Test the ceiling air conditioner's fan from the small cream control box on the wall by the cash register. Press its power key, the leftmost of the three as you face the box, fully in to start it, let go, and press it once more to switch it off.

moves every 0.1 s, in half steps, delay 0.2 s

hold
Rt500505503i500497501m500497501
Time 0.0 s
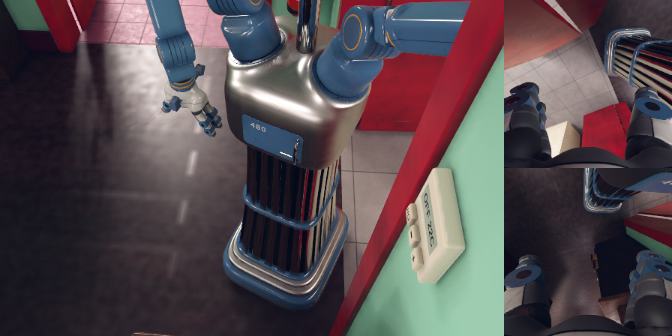C556 R455726439500600500588500453115t500428616i515570617m485570617e448605477 L612759405500600500412500547114t500572616i515429617m485429617e598629397

Rt500527508i499485506m500485506
Rt500552506i498469508m500469508 L500500500
Rt500569492i497460506m500460506
Rt500559485
hold
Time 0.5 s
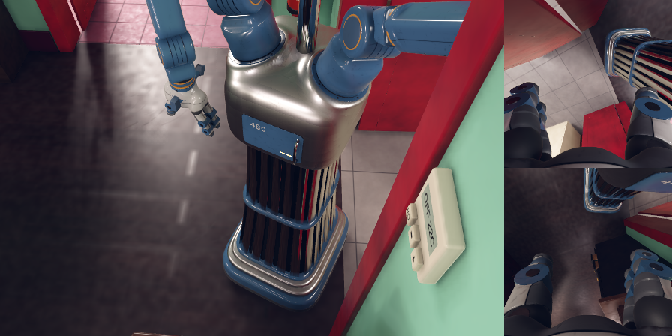C556 R455726439500600500588500453071t500460624i514554624m485554624e448605477 L612759405500600500412500547114t500572616i515429617m485429617e598629397

hold
Rt500507495i500492498m500494499
Rt500501499i501491494m500493494
Rt500496503i502496484m500496484
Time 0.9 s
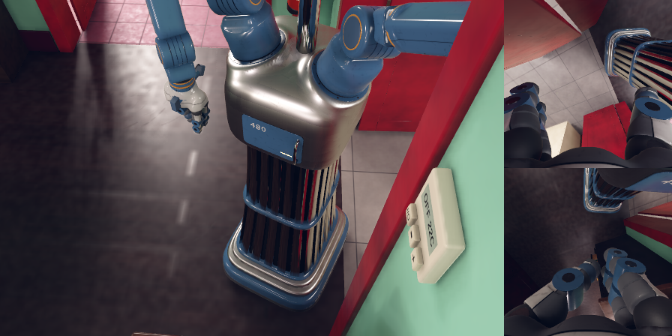C556 R455726439500600500588500453001t500505610i512529625m485529625e448605477 L612759405500600500412500547114t500572616i515429617m485429617e598629397

Rt500494504i503501475m500502474
Rt500493505i502508476m500505477
Rt500495503m500507486
Rt500496502m500505493
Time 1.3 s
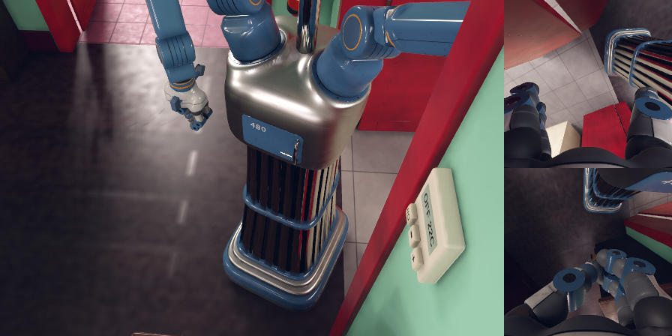C556 R455726439500600500588500453000t500504611i515520607m485521606e448605477 L612759405500600500412500547114t500572616i515429617m485429617e598629397

hold
Rm500502498
R504496498
R508494491499500497500
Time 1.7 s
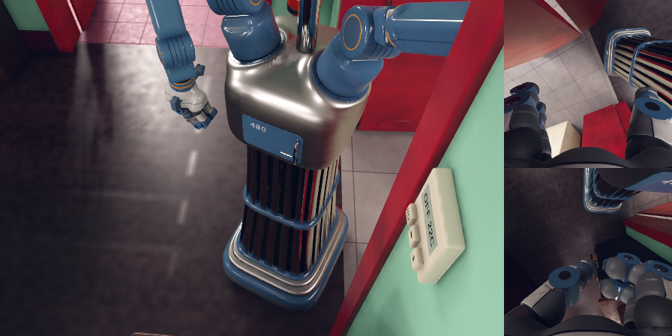C556 R455726439500600500588500453005t500499614i515527595m485527596e448605477 L612759405500600500412500547114t500572616i515429617m485429617e598629397

R521486473496502491500
R536474454494504483500
R550466439493504477500
R555462430492504474500
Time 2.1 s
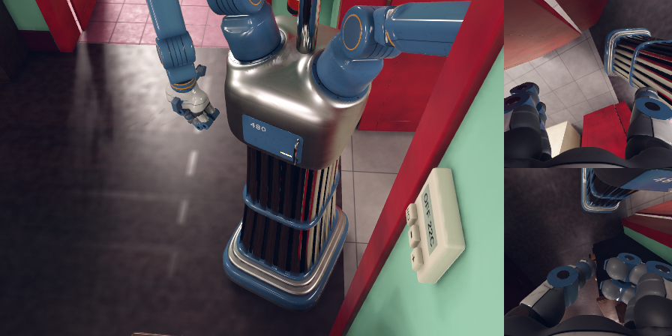C556 R459724435505600498588495452006t500499614i515528595m485527595e447605478 L612759405500600500412500547114t500572616i515429617m485429617e598629397

R557458427492504474500
R558458425492504474500
R557458427490506473500
R557458427490506473500
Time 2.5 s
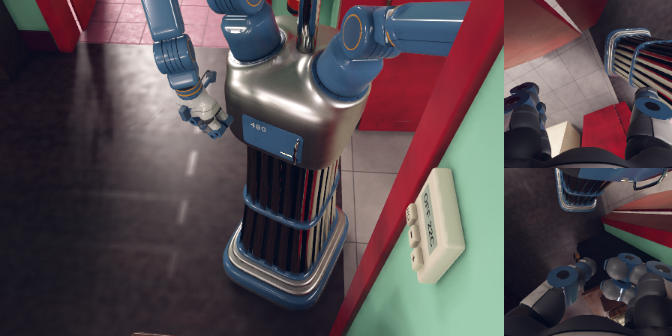C556 R469716421521598493584478451006t500499614i515528595m485527595e446606476 L612759405500600500412500547114t500572616i515429617m485429617e598629397

R557456427492504474500
R555456426493504473500
R554456427491504472500
R554456427490506473500
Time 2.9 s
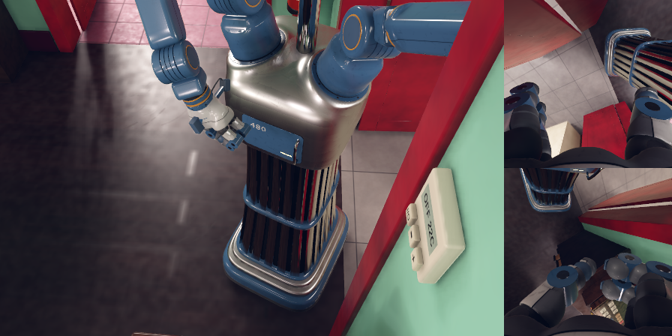C556 R483706403541590485575457450006t500499614i515528595m485527595e443611469 L612759405500600500412500547114t500572616i515429617m485429617e598629397

R554454427492506474500
R554454427492504474500
R554454427490504473500
R554454427490506473500
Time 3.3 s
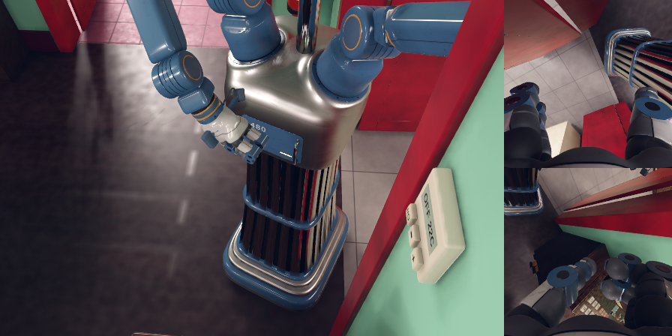C556 R495696386557579478563440450006t500499614i515528595m485527595e440616461 L612759405500600500412500547114t500572616i515429617m485429617e598629397

R552452426490506473500
R552452426490506473500
R554452427492504474500
R552450426492504474500
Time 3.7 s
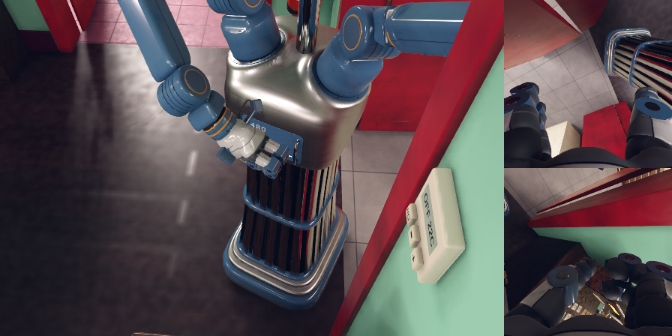C556 R507685370571564470547426453006t500499614i515528595m485527595e440624451 L612759405500600500412500547114t500572616i515429617m485429617e598629397

R550450427490506473500
R551450428490506473500
R551450428492506474500
R549450429492504474500
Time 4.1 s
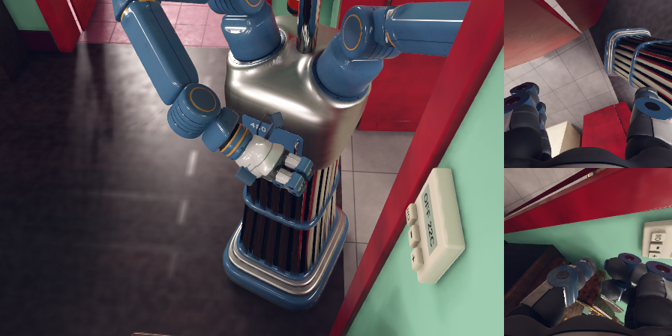C556 R518675353581547464530415456006t500499614i515528595m485527595e443633440 L612759404500600500412500547114t500572616i515429617m485429617e598629397

R545454436491504476500
R536462447493504480500
R524474463495504485500
R513484482
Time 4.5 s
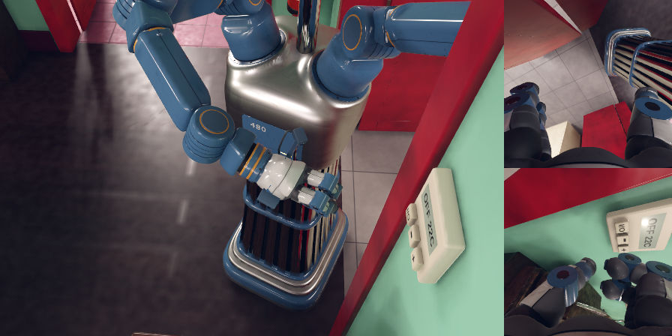C556 R528664338587530460513409461006t500499614i515528595m485527595e450642430 L612759404500600500412500547114t500572616i515429617m485429617e598629397

R506492494498502496500
hold
hold
R502500501
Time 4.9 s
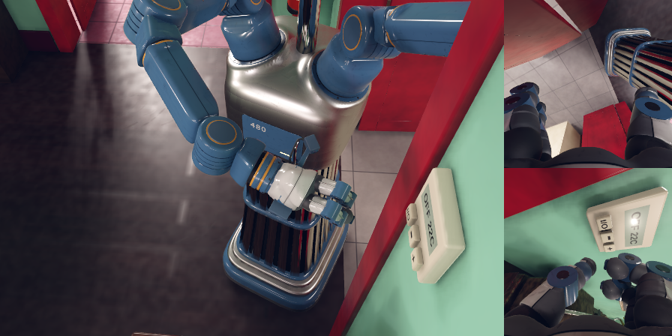C556 R531661334587524458507408462006t500499614i515528595m485527595e451644428 L612759405500600500412500547114t500572616i515429617m485429617e598629397

R514492499
R530486497
R543482493
R550480490
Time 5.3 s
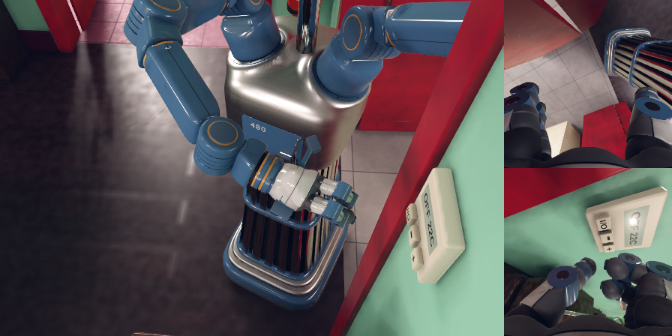C556 R533660334587524458507408463006t500499614i515528595m485527595e454643427 L612759405500600500412500547114t500572616i515429617m485429617e598629397

R549482492
R542488495
R534494497
R529498498
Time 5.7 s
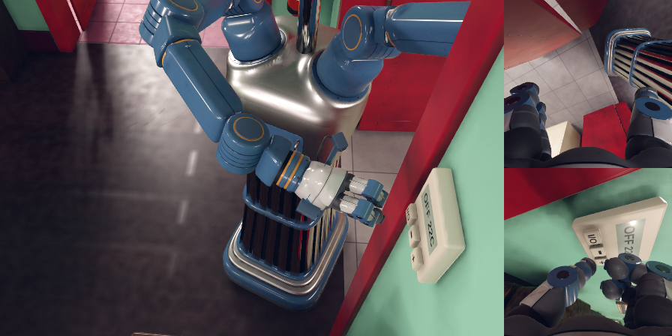C556 R543657332587524458507408463006t500499614i515528595m485527595e462642424 L612759404500600500412500547114t500572616i515429617m485429617e598629397

R523500500500500500500
R519500499
R516498500
R513498501
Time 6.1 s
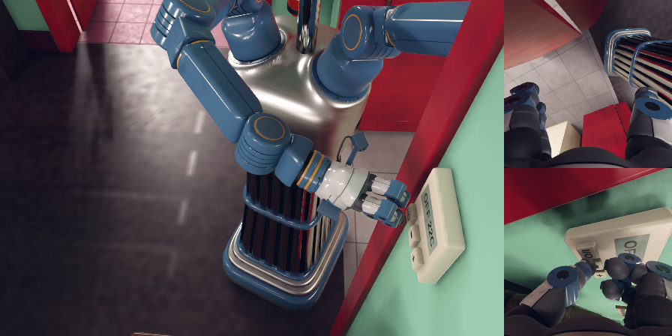C556 R549656331587524458507408462006t500499614i515528595m485527595e466642423 L612759405500600500412500547114t500572616i515429617m485429617e598629397

Rt500498502
Rt500501500
Rt500499501
Rt500501500
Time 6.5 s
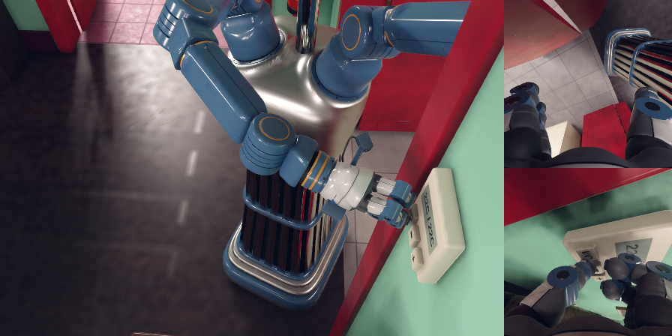C556 R550656331587524457507408462006t500499614i515528595m485527595e467642423 L612759405500600500412500547114t500572616i515429617m485429617e598629397

hold
hold
R501498503t500499501
R489498503
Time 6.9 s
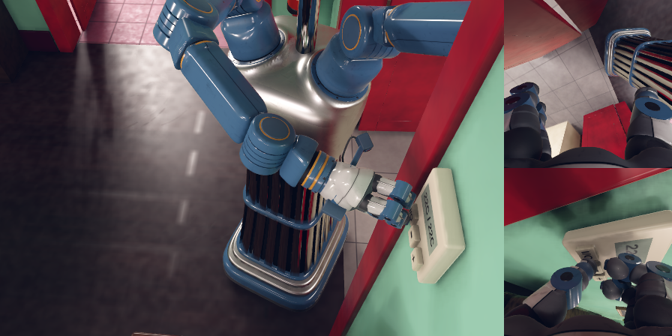C556 R550656331587524458507408462005t500500614i515528595m485527595e467642423 L612759405500600500412500547114t500572616i515429617m485429617e598629397

R479500504
R476500505
R480498502
R488498500
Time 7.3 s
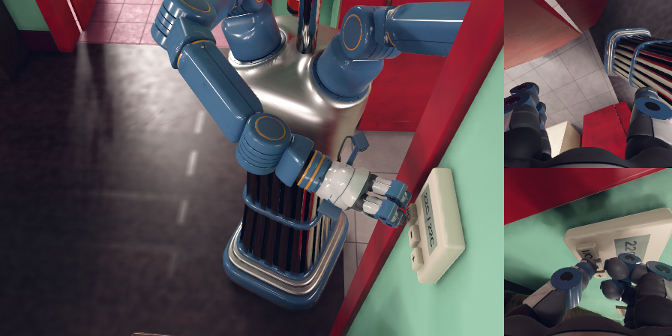C556 R548656332587524458507408462006t500499614i515528595m485527595e465642423 L612759405500600500412500547114t500572616i515429617m485429617e598629397

R504500500
R516500500
R522500499
R522500499
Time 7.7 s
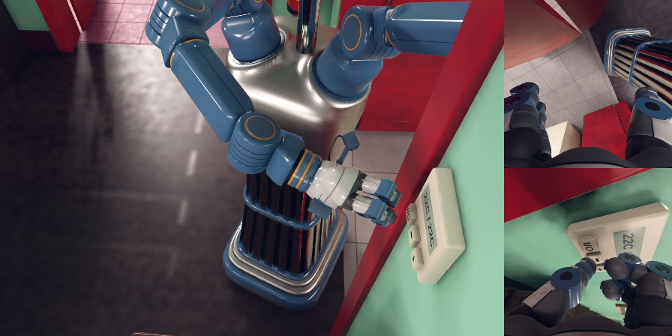C556 R546656332587524458507408462006t500499614i515528595m485527595e464642424 L612759405500600500412500547114t500572616i515429617m485429617e598629397

R519500499
R518498501
R513498501
hold
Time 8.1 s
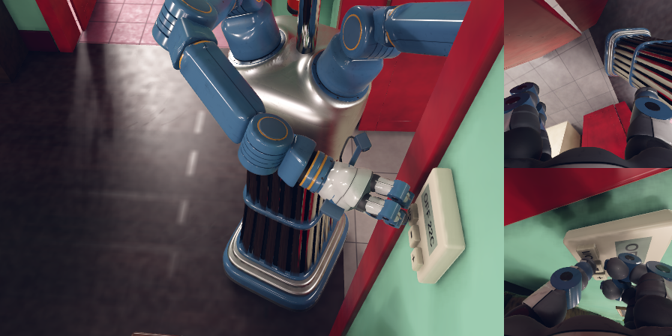C556 R550656331587524458507408462006t500499614i515528595m485527595e466642423 L612759405500600500412500547114t500572616i515429617m485429617e598629397

hold
hold
R498498503
R481498505
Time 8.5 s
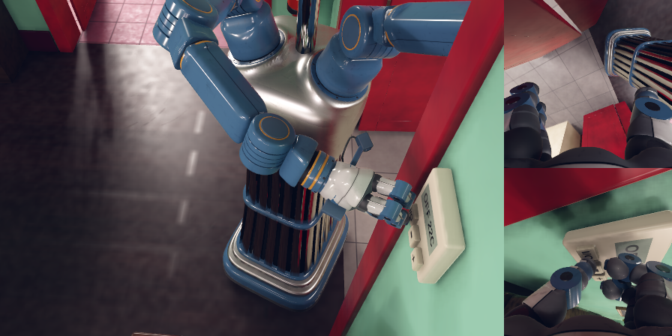C556 R550656331587524458507408462006t500499614i515528595m485527595e467642423 L612759405500600500412500547114t500572616i515429617m485429617e598629397

R458496508
R439494513
R432492518
R436490518
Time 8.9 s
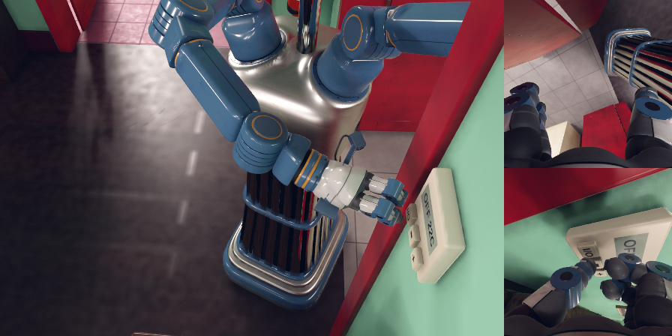C556 R544656332587524458507408462006t500499614i515528595m485527595e460641425 L612759404500600500412500547114t500572616i515429617m485429617e598629397

R454492515
R473494510
R490496506
R496498502
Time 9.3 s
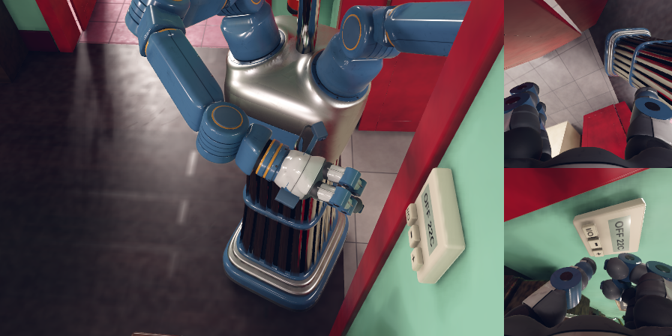C556 R532654336587524458507408462006t500499614i515528595m485527595e452639430 L612759405500600500412500547114t500572616i515429617m485429617e598629397

hold
hold
hold
Rt500490505i500503507m500503507
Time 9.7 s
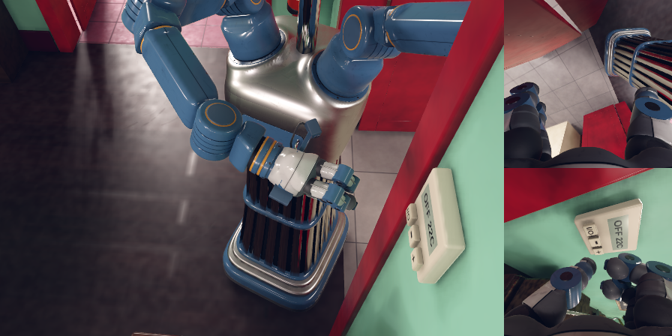C556 R531654336587524458507408462006t500499614i515528595m485527595e452639430 L612759405500600500412500547114t500572616i515429617m485429617e598629397

Rt500467510i500515519m500515519
Rt500448507i500532523m500532523
Rt500441498i500537515m500538515
Rm500528505
hold
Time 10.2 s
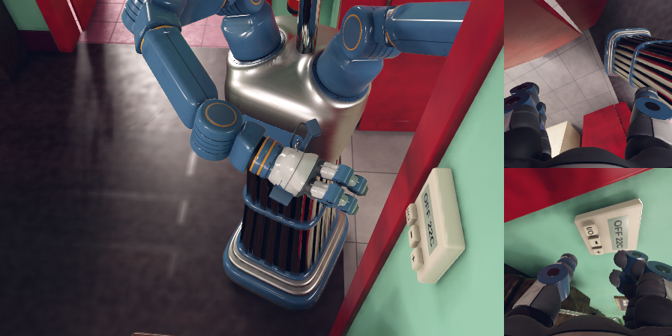C556 R531654336587524458507408462060t500465624i515547617m485547617e452639430 L612759405500600500412500547114t500572616i515429617m485429617e598629397

Rt500486494i500508498m500507498
Rt500493497
Rm500503499
hold
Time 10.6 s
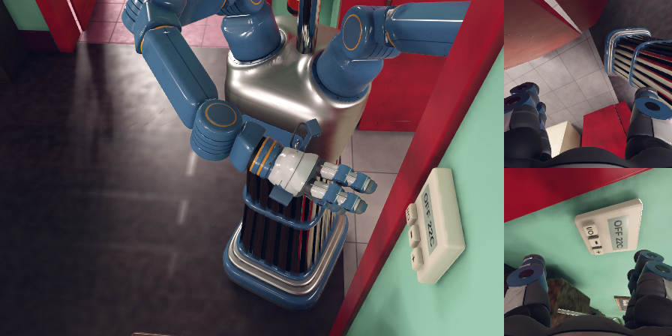C556 R531654336587524458507408462115t500430616i515569618m485569618e452639430 L612759405500600500412500547114t500572616i515429617m485429617e598629397

hold
hold
hold
hold
